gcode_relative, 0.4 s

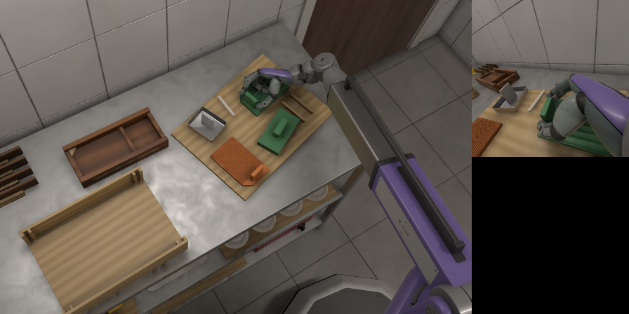R 750 -278 47, 10 78 -61, 99 -13 0, 49, tips 15 16 122, 24 79 123, 6 80 122, -9 31 78, -18 32 70. Base. Camera 399 491 1411, 18 -39 -90, -80 -59 9

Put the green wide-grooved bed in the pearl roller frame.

G91 G1 X0.0 Y0.0 Z0.0 A0.0 B0.0 C0.0 S38.2
M100 (thumb) 0.0 5.6 -0.1
M100 (index) 0.0 -4.9 0.0
M100 (middle) -0.1 -7.9 -0.1
